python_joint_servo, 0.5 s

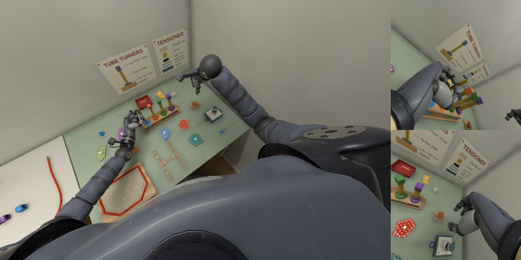R joints 28 25 -27 114 17 -94 33, 540 -175 1013, 0 0 -100, 100 0 0, 20, tips 15 23 124, 15 71 126, 6 43 74, -10 40 66, -22 39 59. L joints 10 34 -47 84 56 27 73, 550 116 932, 46 -89 9, -89 -45 4, 0, tips 18 -36 107, 19 -56 107, 6 -44 64, -10 -42 58, -22 -41 52. Torso joints 810. Base. Camera 108 -20 1499, 41 -14 -90, -33 -94 0
right.servo_j([0.480, 0.431, -0.469, 1.994, 0.297, -1.637, 0.580])
right.gripper.move(0.020)
right.move_thumb(0.015, 0.023, 0.124)
right.move_index(0.015, 0.071, 0.126)
right.move_middle(0.006, 0.043, 0.074)
right.move_ring(-0.010, 0.040, 0.066)
right.move_little(-0.022, 0.039, 0.059)
left.servo_j([0.181, 0.591, -0.829, 1.459, 0.983, 0.466, 1.275])
left.gripper.move(0.000)
left.move_thumb(0.018, -0.036, 0.107)
left.move_index(0.019, -0.056, 0.107)
left.move_middle(0.006, -0.044, 0.064)
left.move_ring(-0.010, -0.042, 0.058)
left.move_little(-0.022, -0.041, 0.052)
torso.move(0.810)
base.move(0.000, 0.000, 0.000)

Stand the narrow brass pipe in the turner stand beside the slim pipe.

right.move_thumb(0.016, 0.022, 0.124)
right.move_middle(0.006, 0.044, 0.074)
right.move_little(-0.021, 0.039, 0.059)
left.servo_j([0.195, 0.583, -0.855, 1.417, 0.963, 0.497, 1.303])
left.move_thumb(0.018, -0.039, 0.106)
left.move_index(0.020, -0.052, 0.105)
left.move_middle(0.006, -0.044, 0.065)
left.move_ring(-0.011, -0.042, 0.057)
base.move(0.000, 0.000, -0.001)
